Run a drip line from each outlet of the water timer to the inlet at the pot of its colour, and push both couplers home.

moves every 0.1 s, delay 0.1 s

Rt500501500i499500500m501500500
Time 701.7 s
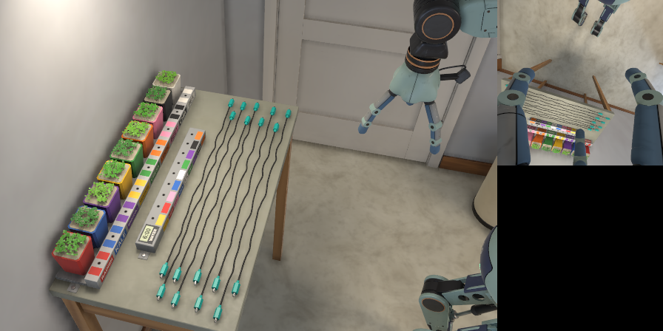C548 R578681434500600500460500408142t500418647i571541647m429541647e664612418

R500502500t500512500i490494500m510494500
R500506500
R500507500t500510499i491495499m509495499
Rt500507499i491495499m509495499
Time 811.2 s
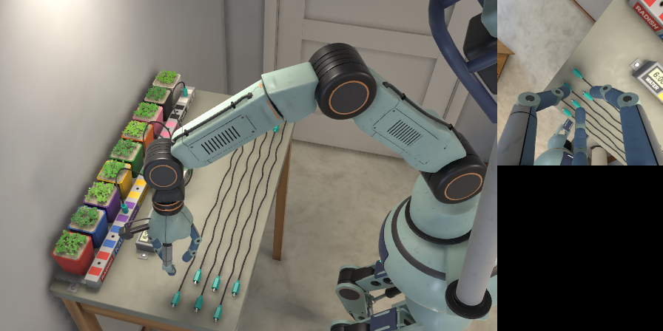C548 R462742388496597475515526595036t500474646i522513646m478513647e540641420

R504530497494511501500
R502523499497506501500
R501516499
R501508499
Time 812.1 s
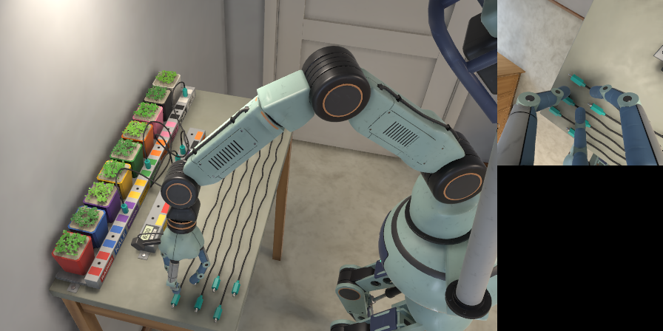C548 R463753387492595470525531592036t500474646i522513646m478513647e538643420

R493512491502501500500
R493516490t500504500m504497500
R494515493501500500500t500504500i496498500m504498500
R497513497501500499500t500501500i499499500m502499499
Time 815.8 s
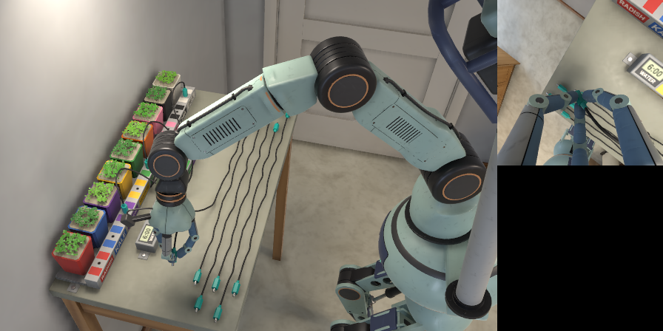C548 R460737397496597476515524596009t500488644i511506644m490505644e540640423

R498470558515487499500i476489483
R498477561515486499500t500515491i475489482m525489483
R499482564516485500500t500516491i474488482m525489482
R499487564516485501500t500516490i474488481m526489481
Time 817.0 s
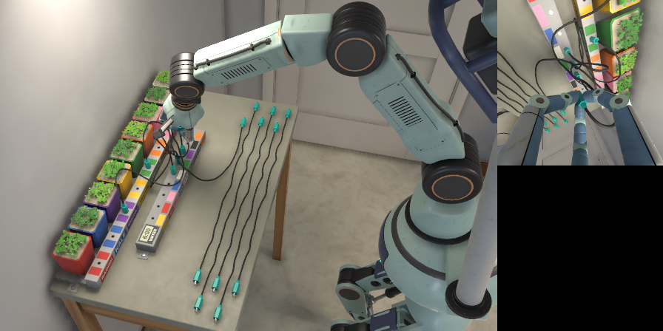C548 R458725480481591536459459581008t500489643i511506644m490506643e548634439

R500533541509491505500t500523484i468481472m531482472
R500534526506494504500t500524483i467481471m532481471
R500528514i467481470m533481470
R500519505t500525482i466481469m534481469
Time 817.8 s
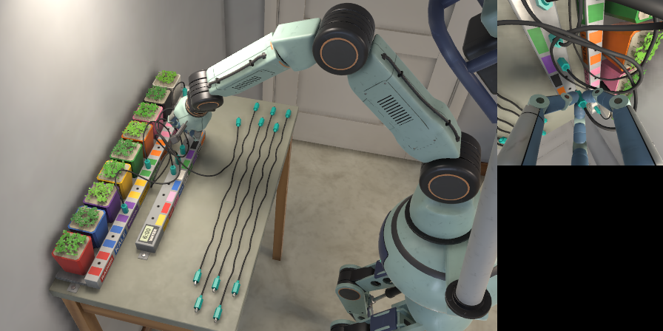C548 R458741497471585543453448571007t500489643i511506644m490505643e544639447

hold
hold
R499508501496500498500
R497515501493501496500
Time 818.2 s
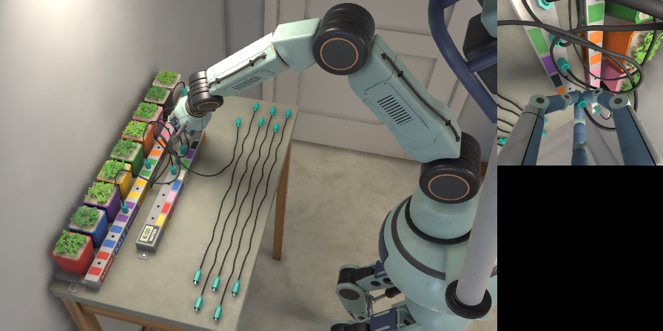C548 R458743497472587542453450573007t500489643i511506644m490505643e544640448

R496519501492502496500
R497519500493502497500
R500514501496501498500
R503509501
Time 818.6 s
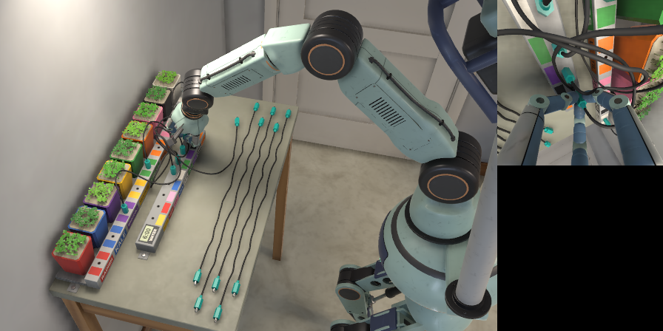C548 R457750497477591534453459578007t500489643i511506644m490505643e540645451

R505505501
R505502502
R502500500
R498501498
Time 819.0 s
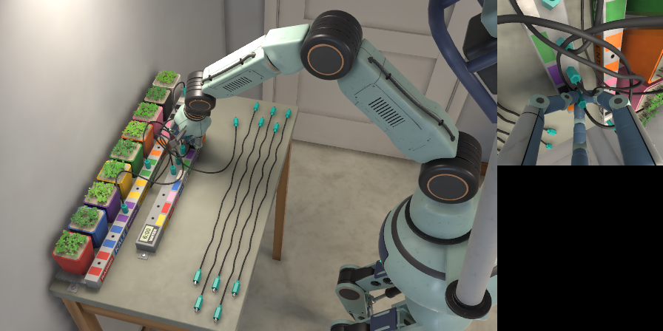C548 R458752498477591534452459578007t500489643i511506644m490505643e540645451

R498503498
R499506499
R500511500
R500517500
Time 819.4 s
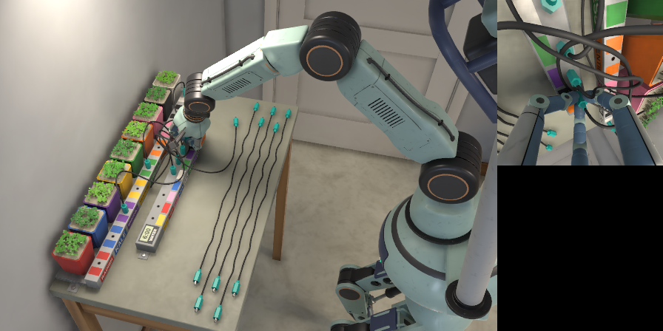C548 R458753497477591534453459578007t500490643i511506644m490505643e539646451

R500522500
R500525500
R500522501
R500518501
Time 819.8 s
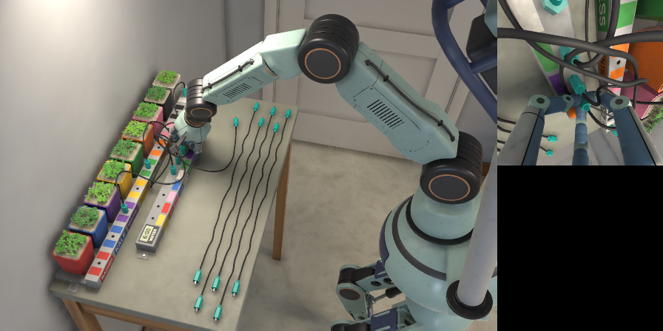C548 R458756497476591534453458578006t500494639i510510644m490508643e538647451

R499510501t500521486i464476464m536477464
R500504501
R500501501
R500499500
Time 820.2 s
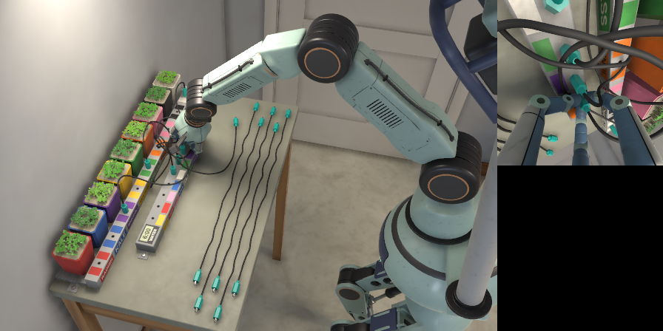C548 R458756497477591534453459578006t500493640i510509644m490507644e538647451

R500499500
Rt500523483
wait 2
R500500500t500520486i467479468m533479468
Rt500506496i482487486m518488486
R500499500t500488504i503500499m496501499
R500498500t500482506i512505502m488506502
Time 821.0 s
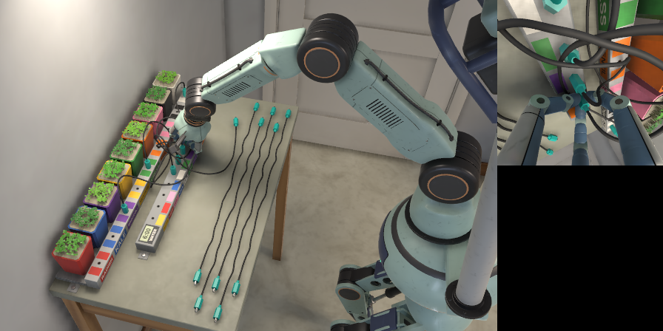C548 R458755497477591534452459578008t500491641i511508644m489507644e538647451

R501497499t500481506i513506502m487507503
R501496499t500481506i511505503
R501492499t500483505i504502501m496502501
R501487498t500486504
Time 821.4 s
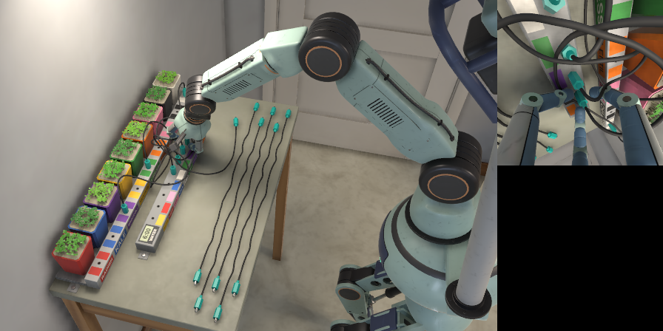C548 R458753497477591534452459578036t500477645i523514647m477513647e540645451

R501482498t500491502i499499500m501500500
R501478499t500503499
R502474501497498498500t500508498
R503472503494494495500
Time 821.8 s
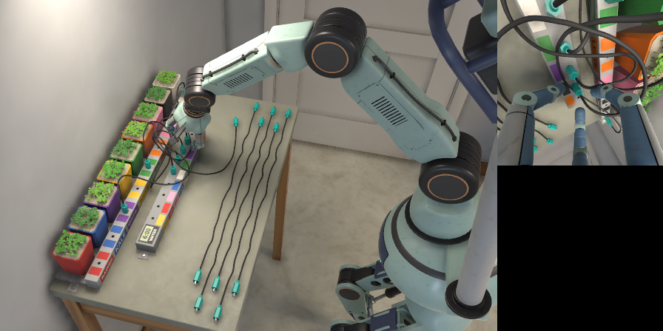C548 R459745496477592533452460578041t500468648i523513647m478513647e543641450

R505475506492487493500t500504499
R506479507490481492500
R507481507491477492500t500501500
R508483508493475492500
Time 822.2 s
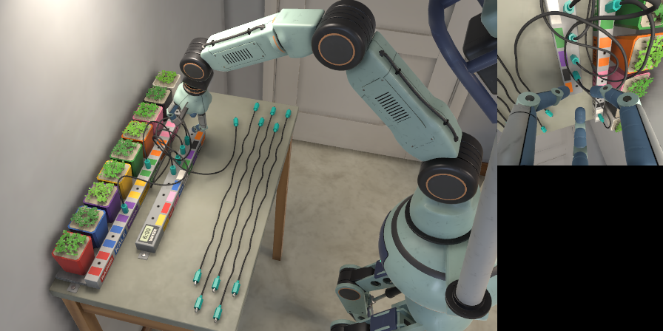C548 R461734498481597517433475570037t500473647i523513647m478513647e546640454

R510485509494475492500
R511488510495475492500
R512490511497475493500
R513492510498475493500
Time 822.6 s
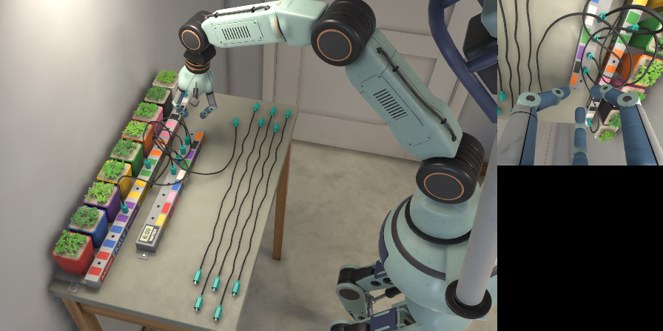C548 R465729501488599505412487545036t500474647i523513647m478513647e546642458

R513495510498475493500
R513497511499474493500
R513498511500474493500
R513500510501475493500
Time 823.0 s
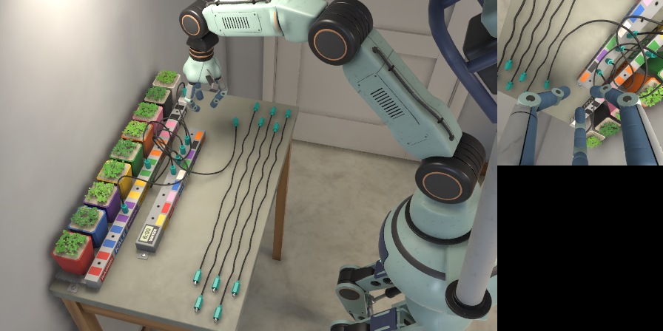C548 R472726506498600499400498503036t500474647i523513647m478513647e545645462

R513502510501475494500
R513503510501474494500
R513505510502474494500
R513506509503474495500
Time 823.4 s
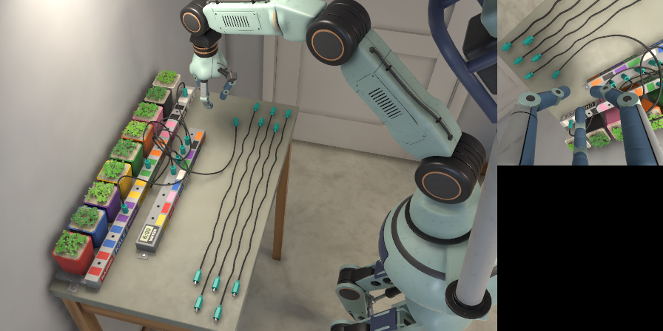C548 R478727510508600502406508466036t500474647i523513647m478513647e545646463

R512508508503474495500
R512510508503474495500
R510512508503474496500
R510512506504475497500
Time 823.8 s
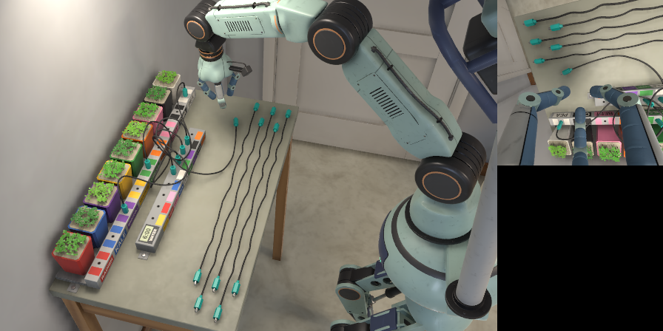C548 R483731514512599510427516433036t500474647i523513647m478513647e546644462

R509515505504474497500
R508516505504474497500
R507518504505475498500
R507519504505474499500
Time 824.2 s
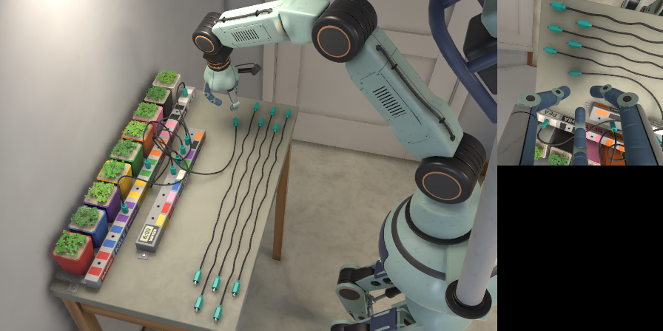C548 R487737517510597520458523412036t500474647i523513647m478513647e548642461

R506520502504474499500
R504522502504475499500
R503521501504480500500
R502518501503485500500
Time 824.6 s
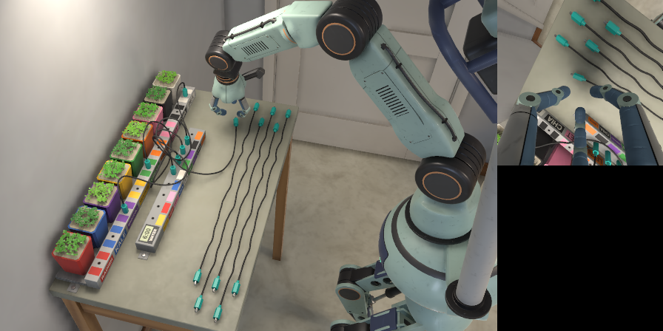C548 R489745519503596528490528405036t500474647i523513647m478513647e549640460

R501516500501491500500
R501514500
R500509500
hold
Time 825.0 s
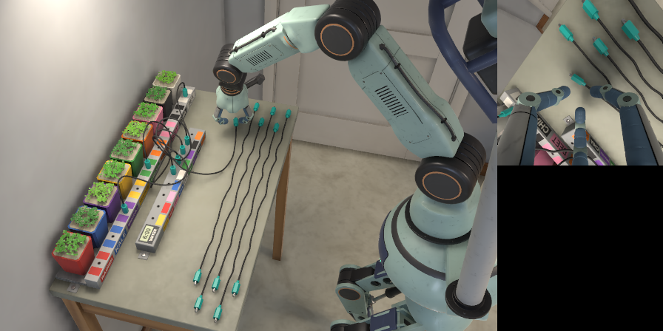C548 R489753519499595531504531405036t500474647i523513647m478513647e548642461

R500500500
hold
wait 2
R502506506t500505500i495497500m504497500
R504512512499500500500
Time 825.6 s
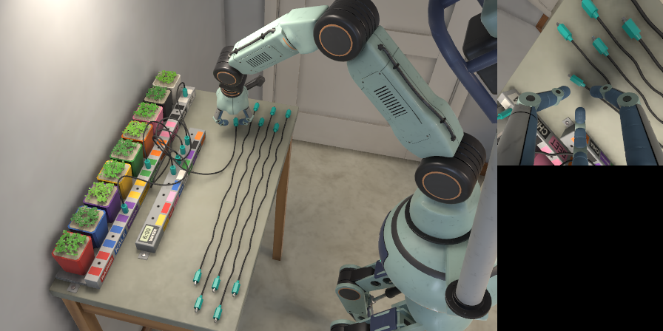C548 R489753519499595531504531405036t500474647i523513647m478513647e548642461

R504515512498500500500t500505500i495497500m505497500
R503515509t500501499i498499499m502499499
R501512505499500500500t500501499i498499499m502499499
R500510502t500501500
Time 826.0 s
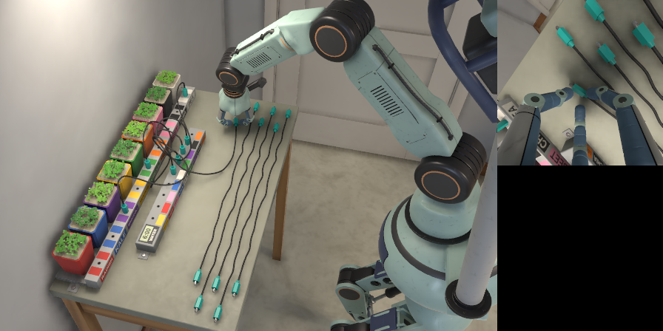C548 R491760524499596529504529404025t500479646i517510646m483510646e546646465

R500506502
R500504503
R500502504499500500500
R500502505497500500500
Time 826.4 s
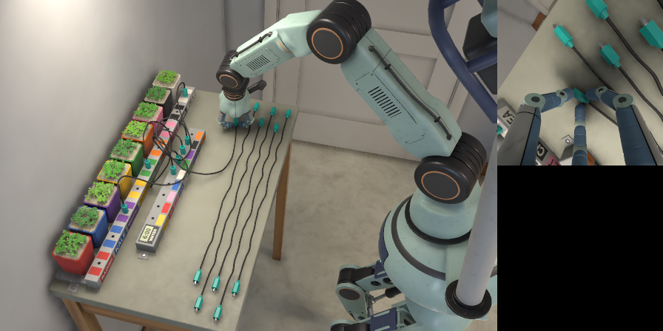C548 R490762525499596528504528404023t500481646i517509646m483510646e545647466

R500502504
hold
hold
hold
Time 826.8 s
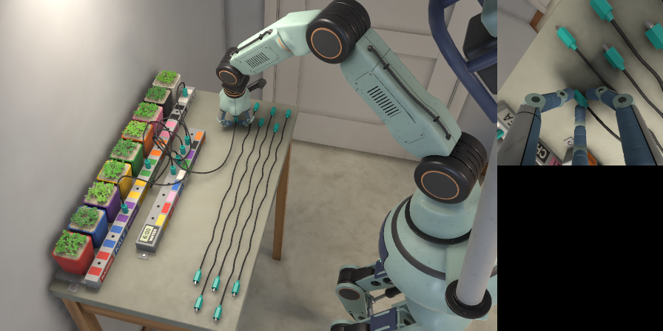C548 R490762526499597526504526404023t500481646i516509646m483510646e545648467

hold
R501501501503500500500
R500501502506500500500t500504498i493496497m507496497
R499500501507500500500
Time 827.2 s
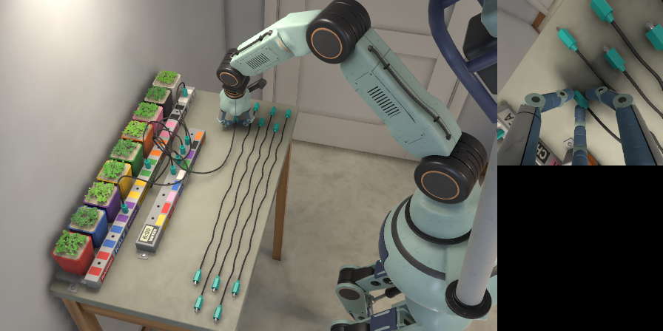C548 R491762526499596529504529404022t500481646i516509646m484509646e545648467

R500500501507500500500m505497498
Rt500503500m504498499
R500498499t500503499i495498498m505498498
R500492496t500504498i493497497m507497497
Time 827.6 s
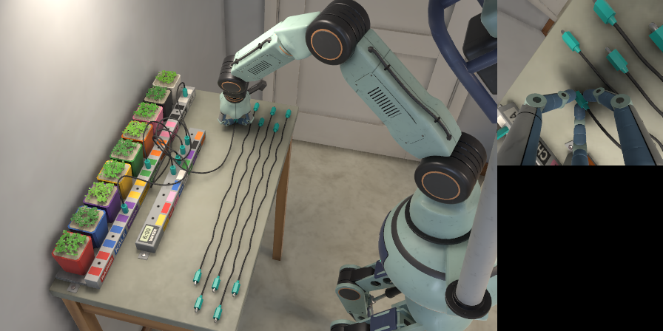C548 R491762527499593536504536407014t500485645i513507644m487507645e545647465

R500487493t500505498i492496496m508496496
R500484491i491496496m509496496
R500485491t500505498i490496495m510496495
R500490495t500505498i489495495m511496495
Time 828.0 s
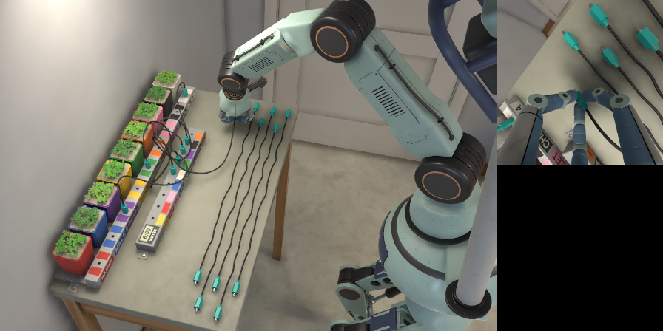C548 R491756523499593536504536407011t500486644i512506644m488506644e547643462

Rt500506497i488495494m512495494
Rt500507497i487495493m513495493
Ri486494492m514495492
R500499500500501500500t500508496i485494491m515494491
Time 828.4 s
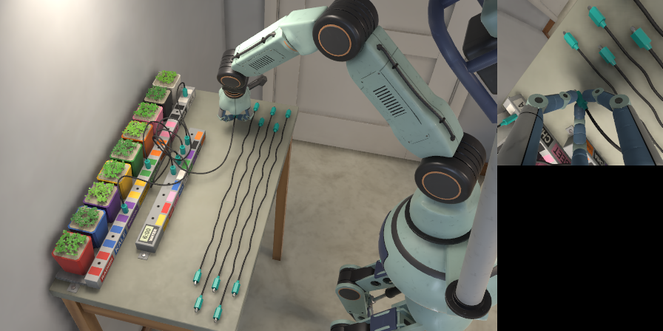C548 R491755523499593536504536407010t500487644i512506644m488506644e547642461

R497492501498504500500t500509496i484493491m516494491
R494484502496509500500t500509495i483493490m517493490
R491477503493515501500t500510495i482492490m518493490
R488475503490520502500i481492489m519492489
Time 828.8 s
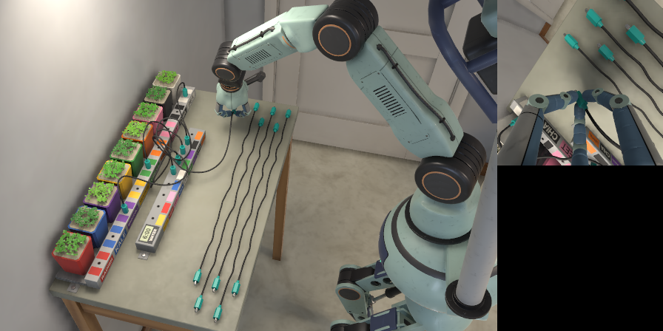C548 R488749523503595531491531405010t500488644i512506644m489506644e547643462

R487474503488523502500t500511494i480492488m519492488
R486476503488524503500t500512493i479491486m520491487
R485477504488524505500i478491485m521491486
R485479504489524506500t500513493i477490485m522491486
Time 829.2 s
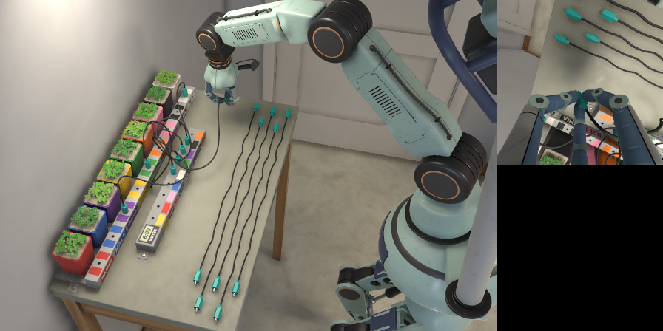C548 R483739524506599514462515409009t500488644i511506644m489506644e546646466

R485481504489524506500t500513492i476490484m523490484
R484483504490525507500t500514492i476490483m524490483
R482485504491525508500t500515491i475489482m525489482
R481487504492524510500i474489481m526489482
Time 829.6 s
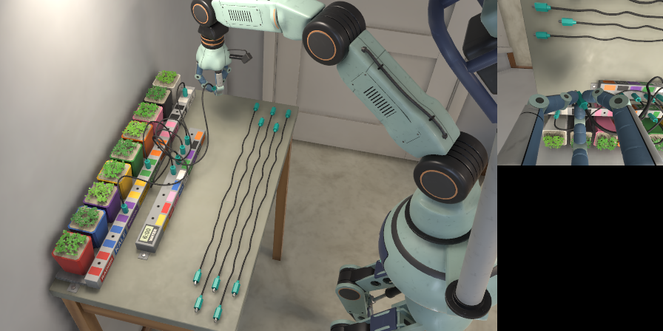C548 R476731525498600498431497428009t500488643i511506644m489506644e544653472

R480489504492524511500t500516490i473488480m527489481
R479491504493524511500i472488479m527488480
R478494504495525511500t500517490i471487478m528488479
R478497504496524512500t500517489i471487477m529487478
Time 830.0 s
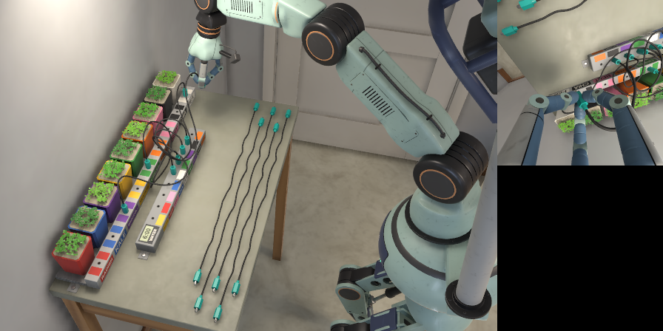C548 R467726527480598491411478459008t500489643i511506644m489506644e545656476

R477501503497524512500t500518489i470487476m530487477
R476504504498524513500t500518488i469486475m530487476
R476510503499524513500t500519488i468486474m531486475
R478516502500524513500t500520487i468485473m532486474
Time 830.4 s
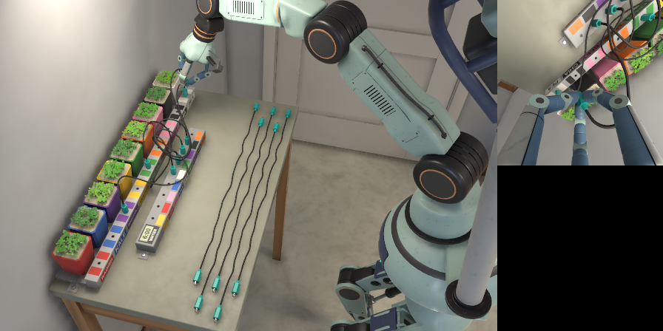C548 R455728529459591499409459498008t500489643i511506644m489506644e545653474

R482522502501523512500i467485472m533485473
R487525501502520510500i466485471m533485472
R492525500502512506500t500521486i466484470m534484471
R496522500i465484468m534484469
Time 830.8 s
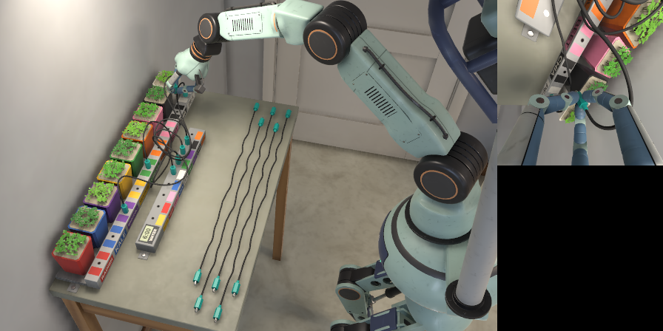C548 R448738530448584513418446521008t500490643i511506644m489506644e544652471

R499513500t500522485i464483467m535484468
R500504500i464483466m536483467
Rt500523484i463483465m536483466
Ri463482464m537483465
Rt500524483i462482463m537482464
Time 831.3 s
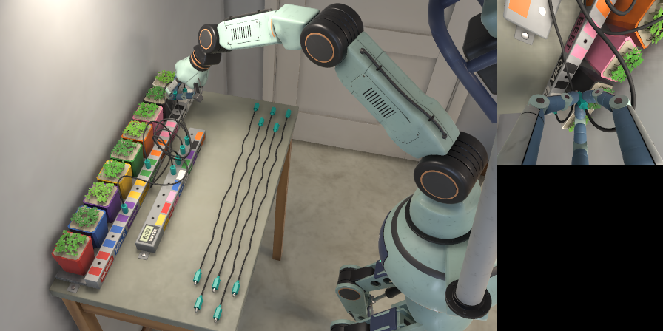C548 R448741530448584514419446521007t500490643i511506644m490506643e543653471

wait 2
R499510500498501496500
R499519500497502493500
R499523501497503492500
R499520501497502494500t500523484i462482462m538482463
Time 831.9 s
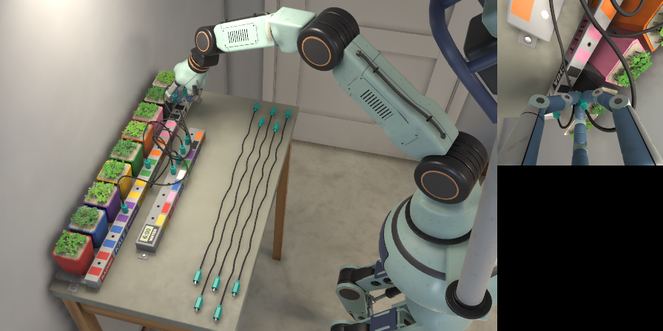C548 R448746530454588512416452524007t500490643i510506644m490506643e540659473

R500516500498501497500t500527480i464479464m536479465
R500512500
R500513500
R499519500
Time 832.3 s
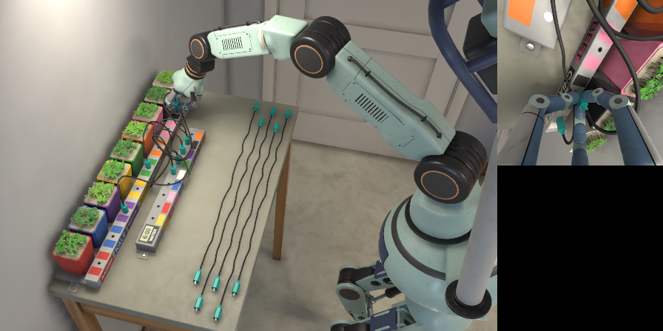C548 R448752530458590511414456527007t500490643i511506644m490506643e538663474

R499523500500500499500
R500526500
R499523500
R498520501t500523484
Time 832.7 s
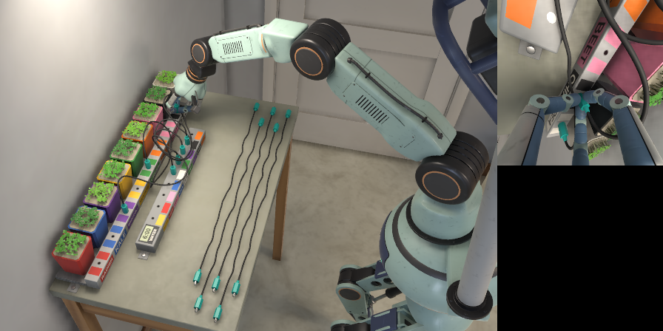C548 R448755529457590512414455526006t500493640i511508643m490508643e538664474

R498514501
R498507501
R498504501
R499502500
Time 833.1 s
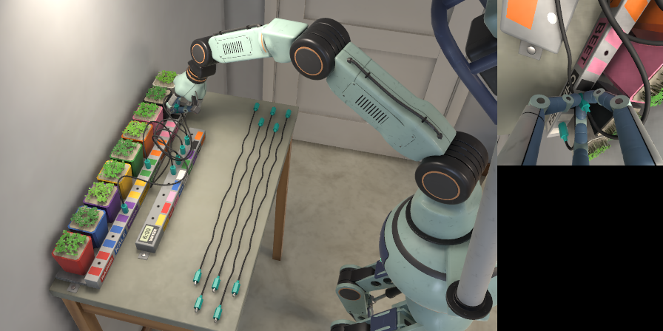C548 R448754529458590511414456526006t500493641i511507644m490507644e538663474

R499502500
hold
hold
R499501501t500521485i466480469m533480469
R499500501t500507496i481489487m518489487
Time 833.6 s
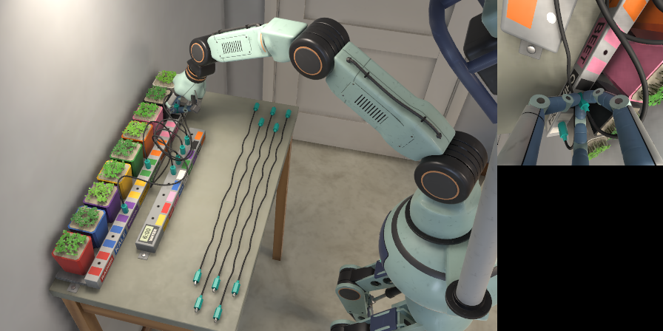C548 R448754529458590511414457527006t500492641i511507644m490507644e538663474

R499499500t500489504i503501500m496501500
R500499500t500483506i511506503m488506503
R500498500t500481506i513508503m487508503
R500498500t500480505
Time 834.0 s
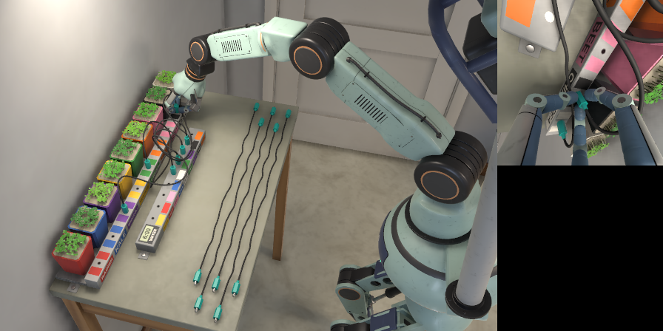C548 R448753530458590511414457526019t500486643i517509646m483509645e538663474

R501493500t500481505i504502501m496502501
R502487499t500483505m499500500
R502480500t500498501i499500500m501499500
R503476500500499500500t500506499
